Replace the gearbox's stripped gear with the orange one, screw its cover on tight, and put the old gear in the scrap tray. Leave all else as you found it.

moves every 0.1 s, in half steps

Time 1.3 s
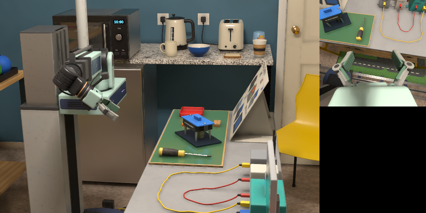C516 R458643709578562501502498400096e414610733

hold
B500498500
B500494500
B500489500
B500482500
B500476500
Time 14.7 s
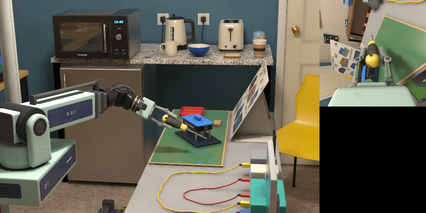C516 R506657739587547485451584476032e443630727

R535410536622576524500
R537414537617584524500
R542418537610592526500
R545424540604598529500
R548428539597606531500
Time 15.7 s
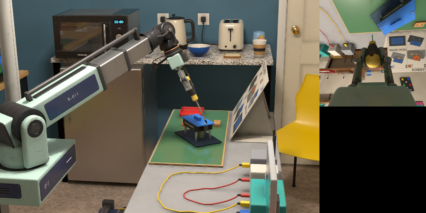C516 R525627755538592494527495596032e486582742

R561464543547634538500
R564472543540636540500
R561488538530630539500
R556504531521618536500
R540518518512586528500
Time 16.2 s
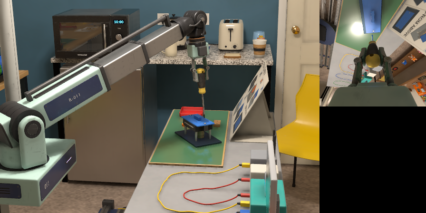C516 R538622763507600499595494532032e515573749

R524524509506554517500
R510518504
R503510500500510503500
hold
hold
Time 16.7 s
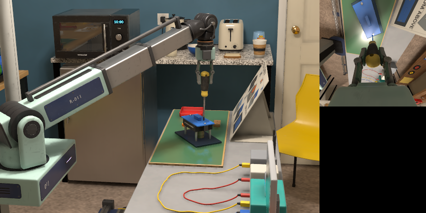C516 R541626764499600501600501508032e522576749

hold
R501504501500492497500
R501508501500484494500
R501512501500476494500
R500514500501476496500
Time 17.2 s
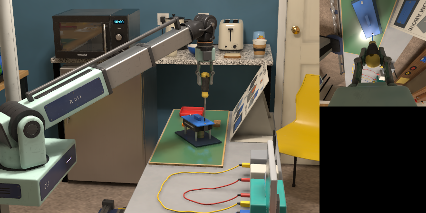C516 R541627764501600501599499515032e522577749

R500516500501482499500
R500516500500482500500
R500512500500448500500
R500508500500406500500
R500506500500370500500
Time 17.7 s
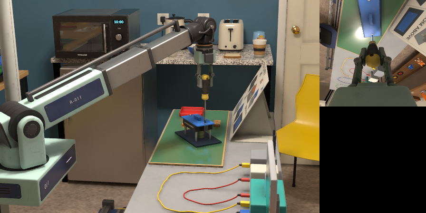C516 R541629764501600502590498543032e521579749

R501506499500354500500
R503506500500350500500
R503506500500348500500
R501506501500348500500
R501506501500348500500
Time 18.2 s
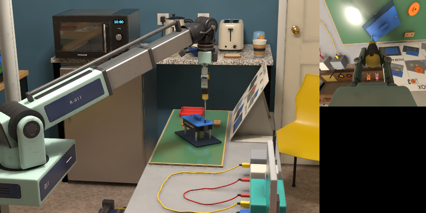C516 R541629764499600502507498600032e523579749

R500506500500348500500
R500506500501350499500
R500506500501350499500
R501506501500348500500
R501506501500348500500
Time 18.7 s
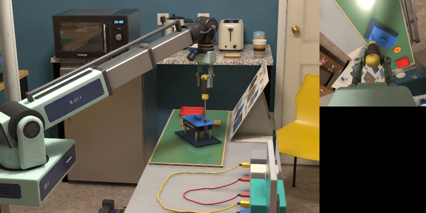C516 R541629764498600500416499554032e523579749

R501506501500348500500
R501506501500348500500
R501506501500348500500
R500506503500348500500
R500506500500348500500
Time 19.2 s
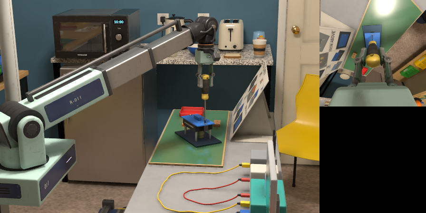C516 R541629764499600499408498460032e523579751

R499506501500348500500
R500506500500350500500
R500506500500350500500
R500506500500356500500
R500506500500396500500
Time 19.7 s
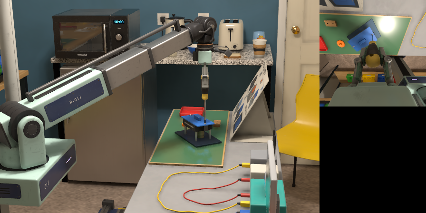C516 R541629764501600499501499400032e522579750

R500506500500442500500
hold
hold
hold
hold
R500496500
